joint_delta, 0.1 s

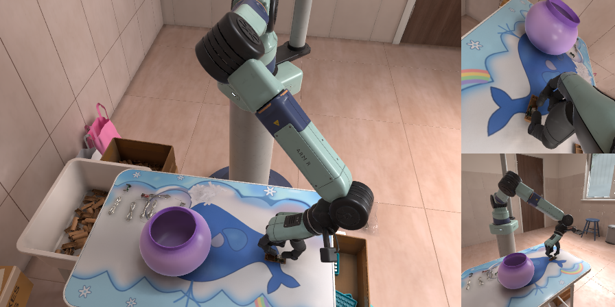R joints -43 76 47 75 -79 89 164, 317 483 15, 9 5 -99, 61 -80 2, 3, tips 18 33 106, 19 58 109, 7 45 64, -10 43 57, -22 41 52. Camera 649 739 802, -40 -54 -74, -81 59 1

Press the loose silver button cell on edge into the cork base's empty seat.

R499501505493504497495498t500502500i499502500m500498507r500498507l501498505
